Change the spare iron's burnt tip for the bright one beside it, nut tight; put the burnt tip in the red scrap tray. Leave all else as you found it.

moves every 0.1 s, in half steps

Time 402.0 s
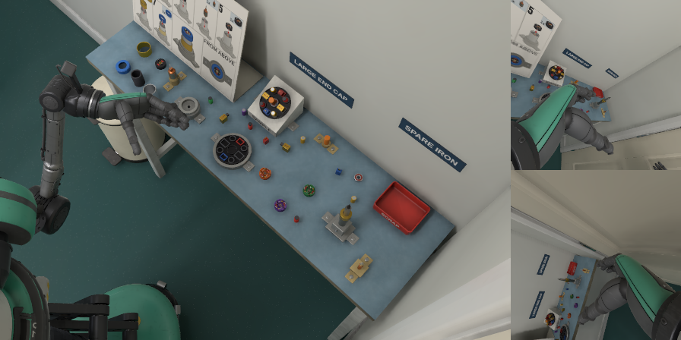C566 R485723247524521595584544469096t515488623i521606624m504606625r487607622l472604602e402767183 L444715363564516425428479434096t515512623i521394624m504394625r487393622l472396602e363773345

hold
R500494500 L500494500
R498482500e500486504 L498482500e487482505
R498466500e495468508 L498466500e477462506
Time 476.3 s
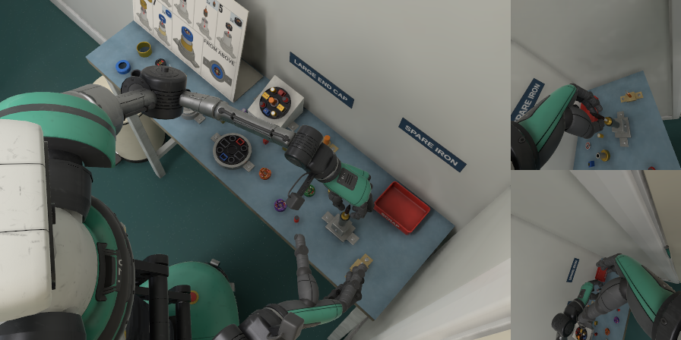C566 R521694296524521595584544469096t515488623i521606624m504606625r487607622l472604602e450740220 L540754337507600498408507538013t515467624i524439625m506440625r490460566l478461559e442718390

Lt500496500i500505500m500504500
Lt500496500i500505500m500504500
Lt500499500i500505500m500504500
Lt500501500i500505500m500504500
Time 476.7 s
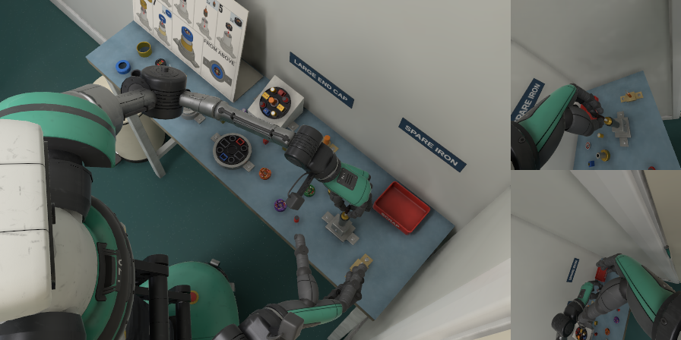C566 R521694296524521595584544469096t515488623i521606624m504606625r487607622l472604602e450740220 L539754337507600498408507538004t515465625i524445625m506445625r490460566l478461559e442718390

Li500505500m500504500
Lt500494498i499501499m500501499
L500496500m500499499r500500498l501500498
L498480500500504500500t500492498i499500499m500500499r500500497
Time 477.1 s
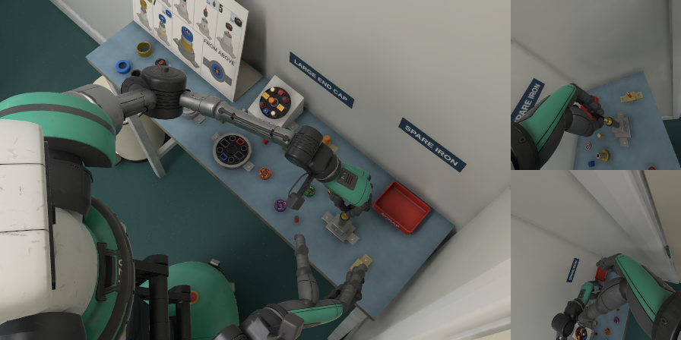C566 R521694296524521595584544469096t515488623i521606624m504606625r487607622l472604602e450740220 L539754337507600498408507538002t515464624i523447625m506446625r490460566l479461559e442718390

L500460500500506500500t501494499l500500497
L504444500500510500500i500503499m500503499r500500497
L512442503500512500500r500499498l500499498
L527454509500512496500t500495499r500499498
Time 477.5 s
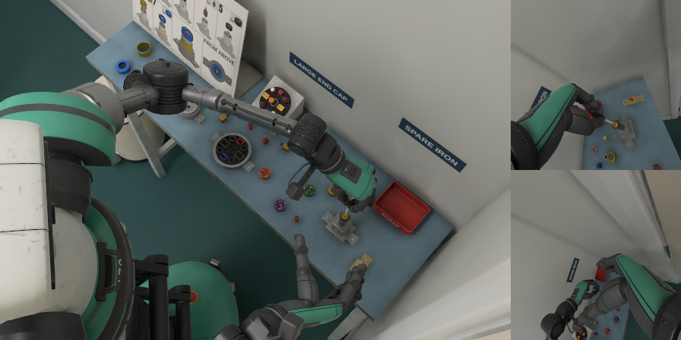C566 R521694296524521595584544469096t515488623i521606624m504606625r487607622l472604602e450740220 L540744337507600497410507544001t515463624i524447625m507446625r490460562l478460556e445715391

L545474514503510492500r500499498l500499498
L560494520503510488500
L568510521503512486500t500494498m499503499r500499498
L566534520505512484500i499503499m499504499
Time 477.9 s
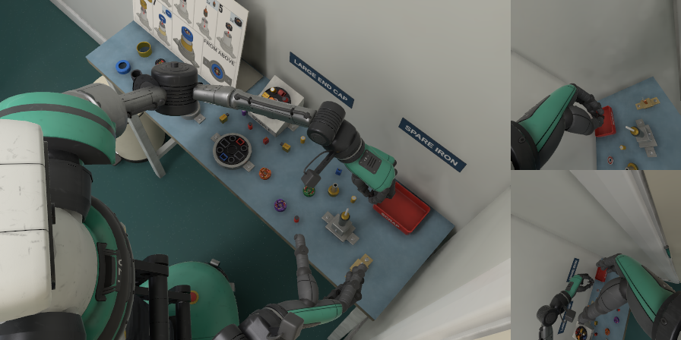C566 R521694296524521595584544469096t515488623i521606624m504606625r487607622l472604602e450740220 L550742340512599498414511550001t515463624i524447625m507446625r490459560l478459554e450713388

L559556518506512482500t500493498r500499498l501500499
L555580517506512480500m500504498
L555590517506514480500i499503499
L555594517506514480500
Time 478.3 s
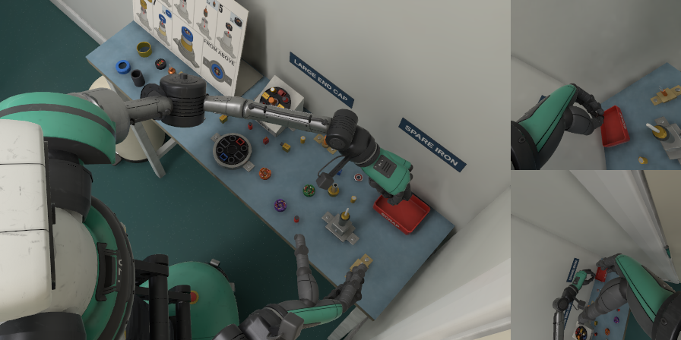C566 R521694296524521595584544469096t515488623i521606624m504606625r487607622l472604602e450740220 L563754344524597500421519558000t515462624i524448625m506447625r490458558l479459553e454716382

L553588517506514480500
L543576514506512482500
L535560511505510486500
L526542506505506490500
